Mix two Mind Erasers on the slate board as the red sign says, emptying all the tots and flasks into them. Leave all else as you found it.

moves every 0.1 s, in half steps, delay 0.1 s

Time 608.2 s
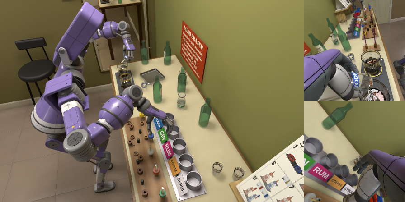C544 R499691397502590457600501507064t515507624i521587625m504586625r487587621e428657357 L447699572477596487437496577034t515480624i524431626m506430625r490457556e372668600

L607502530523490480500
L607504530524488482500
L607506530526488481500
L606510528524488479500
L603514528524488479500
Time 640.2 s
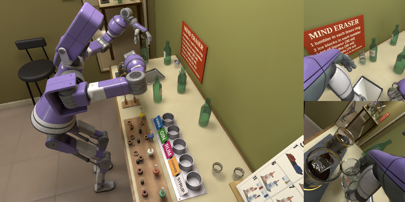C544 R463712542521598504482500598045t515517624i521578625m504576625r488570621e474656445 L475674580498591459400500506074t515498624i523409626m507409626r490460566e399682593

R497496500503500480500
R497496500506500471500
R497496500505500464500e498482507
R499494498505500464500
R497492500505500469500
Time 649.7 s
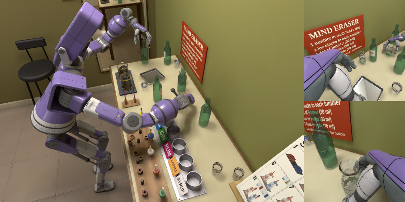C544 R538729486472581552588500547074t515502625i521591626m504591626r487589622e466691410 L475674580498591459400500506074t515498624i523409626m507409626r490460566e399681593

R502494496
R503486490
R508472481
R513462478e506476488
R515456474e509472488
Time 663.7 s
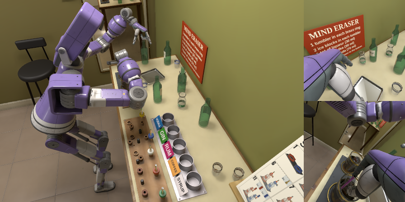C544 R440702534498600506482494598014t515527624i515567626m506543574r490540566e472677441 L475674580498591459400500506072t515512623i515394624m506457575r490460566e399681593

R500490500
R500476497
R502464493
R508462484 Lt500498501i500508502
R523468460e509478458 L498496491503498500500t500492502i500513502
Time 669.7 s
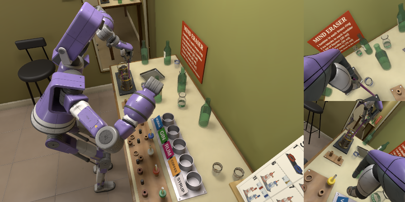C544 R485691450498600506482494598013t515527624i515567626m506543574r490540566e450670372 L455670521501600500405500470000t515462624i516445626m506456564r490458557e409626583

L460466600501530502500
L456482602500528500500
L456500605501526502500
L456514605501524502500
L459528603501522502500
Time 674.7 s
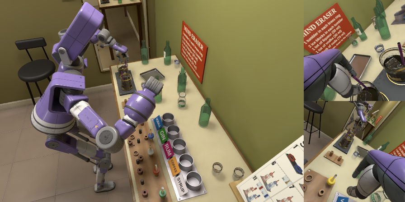C544 R485691450498600506482494598013t515527624i515567626m506543574r490540566e450671372 L440703569509600497401509513014t514473624i515433625m507455570r490460564e340664593

Li500501500m500500502
hold
Lm500500502
hold
Lm500501501
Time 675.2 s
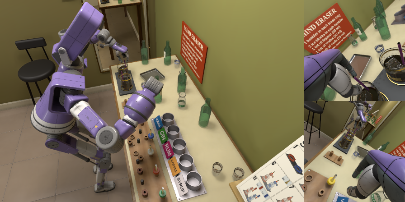C544 R485691450498600506482494598013t515527624i515567626m506543574r490540566e450671372 L440703569509600497401509513013t514473625i515434626m507455573r490460566e340664593

Lm500501501
hold
L500496500
L500484500e503506500
L500466500e507506502
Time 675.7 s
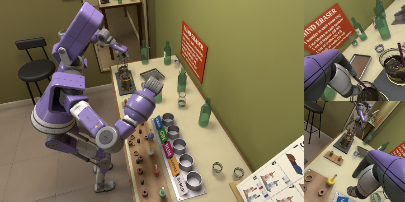C544 R485691450498600506482494598013t515527624i515567626m506543574r490540566e450671372 L440702569509600497401509513013t514473625i515434625m507456574r490460566e340664593

L500440500e512500506
L500422500e517492510
L500416500e526490511
L502424499
L500444500
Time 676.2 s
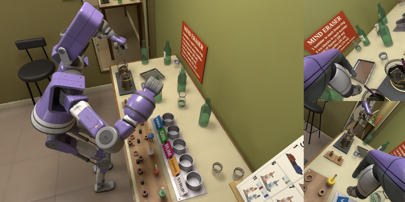C544 R485691450498600506482494598013t515527624i515567626m506543574r490540566e450671372 L440684569509600497401509513013t514473625i515434625m507456574r490460566e344664595

L500466500
L500484500
hold
hold
hold
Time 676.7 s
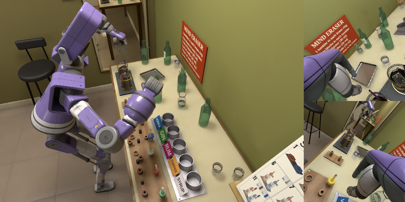C544 R485691450498600506482494598013t515527624i515567626m506543574r490540566e450671372 L440678569509600497401509513013t514473625i515434625m507456574r490460566e347662596

hold
hold
hold
hold
hold
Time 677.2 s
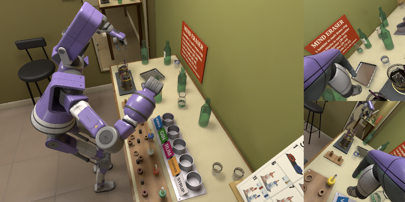C544 R485691450498600506482494598013t515527624i515567626m506543574r490540566e450671372 L440678569509600497401509513013t514473625i515434625m507456574r490460566e347662596

hold
hold
hold
hold
hold
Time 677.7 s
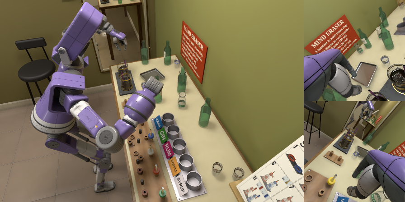C544 R485691450498600506482494598013t515527624i515567626m506543574r490540566e450671372 L440678569509600497401509513013t514473625i515434625m507456574r490460566e347662596

hold
hold
hold
hold
hold
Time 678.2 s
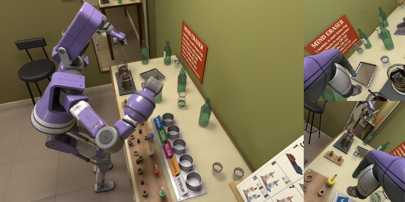C544 R485691450498600506482494598013t515527624i515567626m506543574r490540566e450671372 L440678569509600497401509513013t514473625i515434625m507456574r490460566e347662596

done
